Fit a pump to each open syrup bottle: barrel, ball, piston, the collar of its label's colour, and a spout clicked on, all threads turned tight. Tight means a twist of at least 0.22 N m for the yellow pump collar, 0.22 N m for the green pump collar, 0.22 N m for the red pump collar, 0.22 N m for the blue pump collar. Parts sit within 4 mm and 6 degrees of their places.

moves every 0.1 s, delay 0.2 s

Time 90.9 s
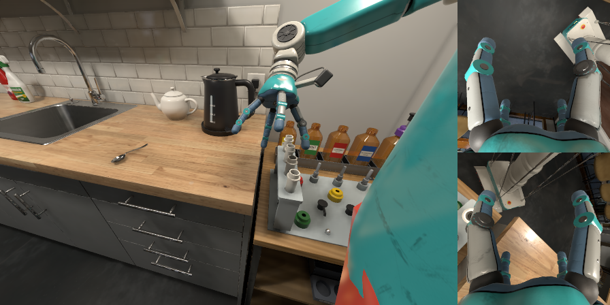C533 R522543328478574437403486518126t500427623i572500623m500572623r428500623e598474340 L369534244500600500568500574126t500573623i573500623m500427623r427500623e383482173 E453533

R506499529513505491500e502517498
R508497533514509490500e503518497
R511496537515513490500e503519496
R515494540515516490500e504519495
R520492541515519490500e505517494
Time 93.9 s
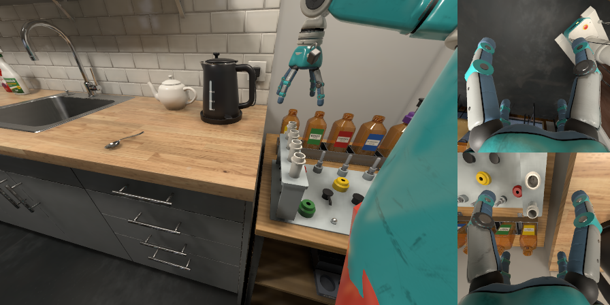C533 R553535378500600500447500585126t500427623i572500623m500572623r428500623e608494332 L369533244500600500568500574126t500573623i573500623m500427623r427500623e383482173 E453533

R501504500t500508500i492500500m500492500r508500500
R501508500t500512500i488500500m500488500r512500500e502498499
R501510500501501500500t500511500i489500500m500489500r511500500e503494499
R501510500t500509499i490500499m500490499r510500499e502494500
R502510500t500506500i490500500m500490500r510500500e501501499
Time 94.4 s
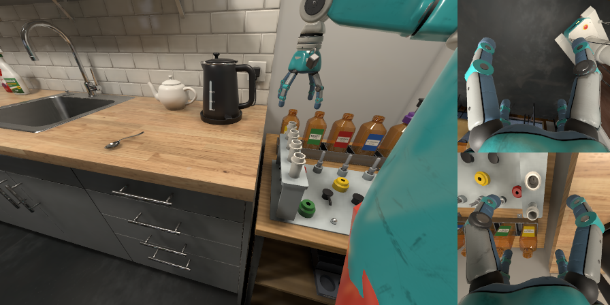C533 R553538378500600500447500585113t500436624i563500624m500563624r437500624e608494332 L369533244500600500568500574126t500573623i573500623m500427623r427500623e383482173 E453533

R502510500t500505500i489500500m500489500r511500500e500505499
R501510500500501500500t500505500i488500500m500488500r512500500
R501511500t500506500i489500500m500489500r511500500
R501510500t500508500i489500500m500489500r511500500
R502510500t500508500i488500500m500488500r512500500
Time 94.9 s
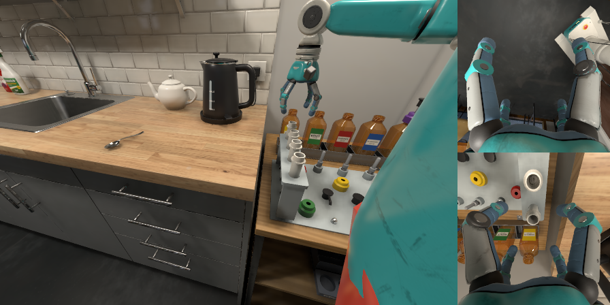C533 R554544378500600500449500586089t500446623i548500623m500548623r452500623e608493331 L369533244500600500568500574126t500573623i573500623m500427623r427500623e383481173 E453533

R502510500t500509500i488500500m500488500r512500500
R501510500t500508500i488500500m500488500r512500500
R500509500t500511500i494500500m500494500r506500500
R500509500t500512500i494500500m500494500r506500500
R501509499t500512500
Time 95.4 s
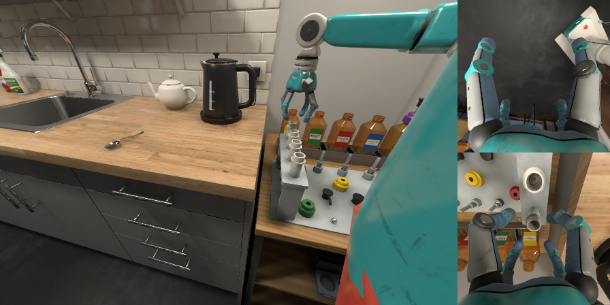C533 R554550378500600500449500586060t500458623i532500624m500532624r468500624e608496330 L369533244500600500568500574126t500573623i573500623m500427623r427500623e383481173 E453533

R501509499t500504499i491500498m500491498r509500498
R501509500t500503500i499500500m500499500r501500500
R500508500t500503500
Rt500503500
hold
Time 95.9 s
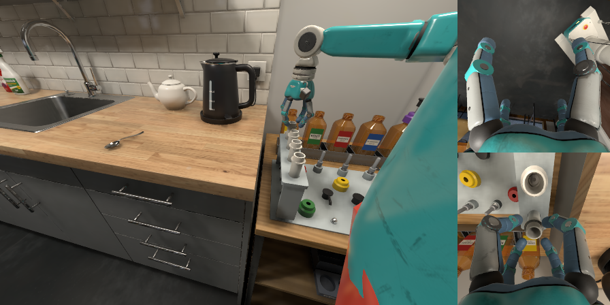C533 R554556379500600500449500586042t500470623i526500623m500526623r474500623e608499330 L369533244500600500568500574126t500573623i573500623m500427623r427500623e383481173 E453533

R501499500t500504500i495500500m500495500r505500500
Rt500505500
Ri494500500m500494500r506500500
Rt500505500i494500500m500494500r506500500
Rt500505500i494500500m500494500r506500500
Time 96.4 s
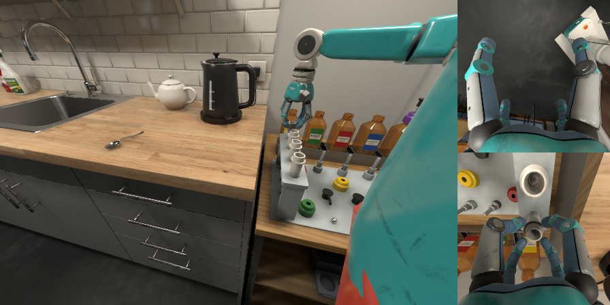C533 R554556379500600500449500586035t500476623i524500623m500524623r476500623e608500330 L369533244500600500568500574126t500573623i573500623m500427623r427500623e383481173 E453533

Rt500505500i494500500m500494500r506500500
Rt500505500i494500500m500494500r506500500
Rt500505500i494500500m500494500r506500500
Rt500501500i497500499m500497499r503500499
Rt500507496i488500493m500488493r512500493
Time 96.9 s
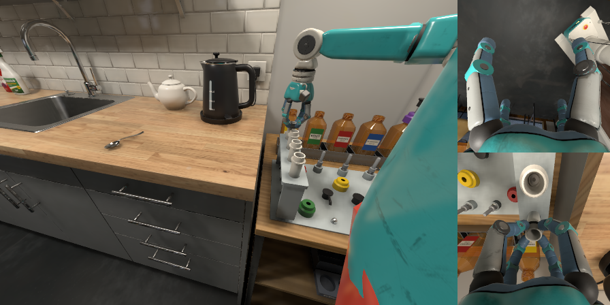C533 R554556379500600500449500586022t500482623i518500624m500517624r482500624e608500330 L369533244500600500568500574126t500573623i573500623m500427623r427500623e383481173 E453533

Rt500513492i478500487m500479487r522500487
Rt500518489i473500482m500474482r527500482
R500497499
R501488499i473500483m500474483r527500483
R501477499t500516491m500475485
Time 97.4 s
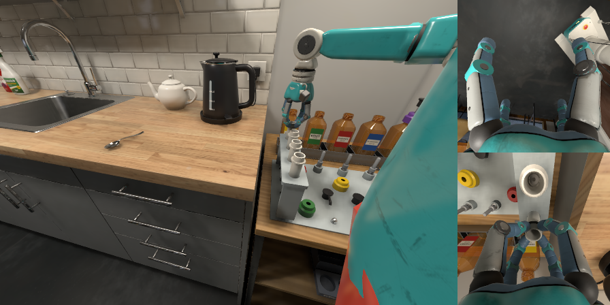C533 R554556379500600500449500586018t500484622i517500624m500516623r483500624e608500330 L369533244500600500568500574126t500573623i573500623m500427623r427500623e383481173 E453533

R500463499
R500451500
R500446500
R501445500e500466506
R502445501500501500500e500457505
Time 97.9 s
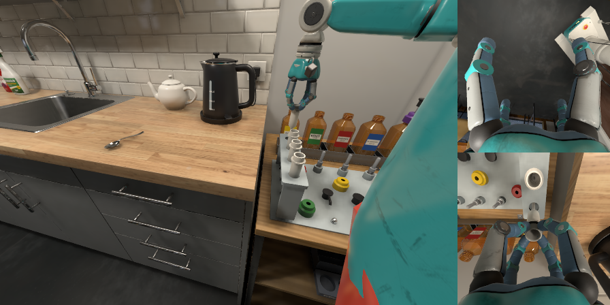C533 R554539379500600501449499586018t500484622i517500624m500515623r483500624e609493331 L369533244500600500568500574126t500573623i573500623m500427623r427500623e383481173 E453533

R503447505e499452503 Le500501500
R508458520e493463505
R514470537e486477509
R518478546e480493515
R519480548e474504519
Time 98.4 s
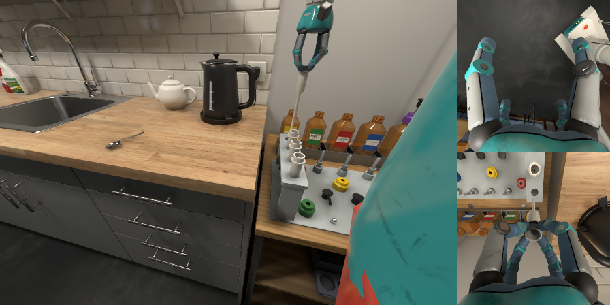C533 R556514385500600501449499586018t500484622i517500624m500515623r483500624e608472334 L369533244500600500568500574126t500573623i573500623m500427623r427500623e383482174 E453533

R518481546
R517483542501500499500
R512486533
R508491522
R505495511
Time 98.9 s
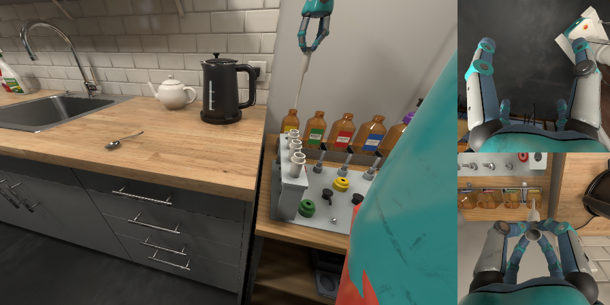C533 R565504409500600500449500586018t500484622i517500624m500515623r483500624e593472343 L369533244500600500568500574126t500573623i573500623m500427623r427500623e383482173 E453533

hold
hold
hold
R498507499
R496516499
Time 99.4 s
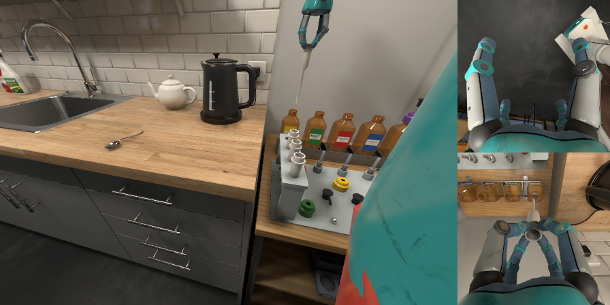C533 R567503413500600500449500586018t500484622i517500624m500515623r483500624e586471346 L369533244500600500568500574126t500573623i573500623m500427623r427500623e383482173 E453533

R497525499
R499531499
R500538499
R500543499
R500546499
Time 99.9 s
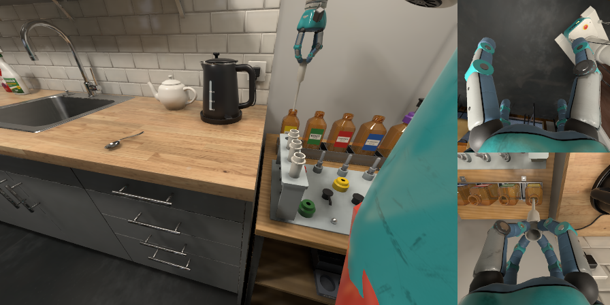C533 R565515413501600501449500586018t500484622i517500624m500515623r483500624e588476346 L369533244500600500568500574126t500573623i573500623m500427623r427500623e383482173 E453533

R500546499
R501542499
R501537499
R501534500
R501532500
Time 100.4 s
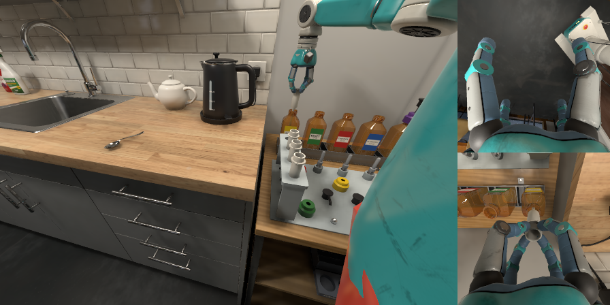C533 R565540412500600500449500586018t500484622i517500624m500515623r483500624e590487344 L369533244500600500568500574126t500573623i573500623m500427623r427500623e383482173 E453533

R500526499
R500519499
R501509499
R501502499
hold
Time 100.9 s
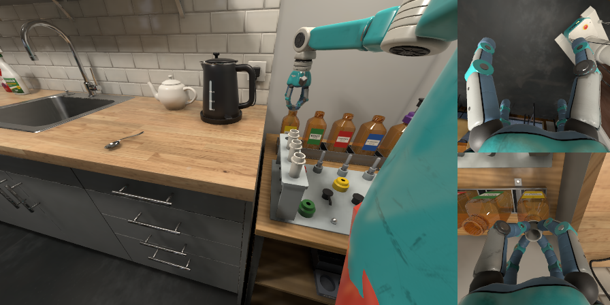C533 R565554412500600500449500586018t500484622i517500624m500515623r483500624e588494343 L369533244500600500568500574126t500573623i573500623m500427623r427500623e383482173 E453533

hold
Rt500513493i479499488m500481489r521499488
Rt500504498i492500497m500493497r508500497
Rt500499500i501500500m500501500r499500500
Rt500498500i502500500m500502500r498500500
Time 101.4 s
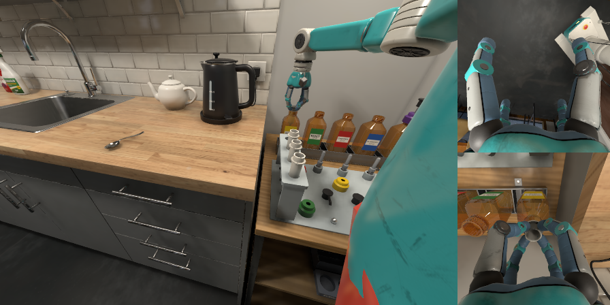C533 R566554412500600501449500586019t500483622i517500624m500516623r483500624e588495343 L369533244500600500568500574126t500573623i573500623m500427623r427500623e383482173 E453533

Rt500497500i504500500m500503500r496500500
Rt500496500i505500500m500504500r495500500
Rt500494500i507500500m500507500r493500499
Rt500497500i505500499m500506500
Rt500498500m500504500r497500499
Ri501500500
